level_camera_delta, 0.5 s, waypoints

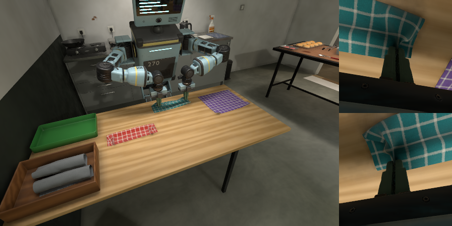R -98 627 975, -2 100 5, 94 0 33, 2. L 99 629 1052, -3 100 6, 94 0 34, 3. Base. Camera 681, -2 59 81, 100 4 0

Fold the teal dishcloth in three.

R505521483500500500498 L506521483500500500503
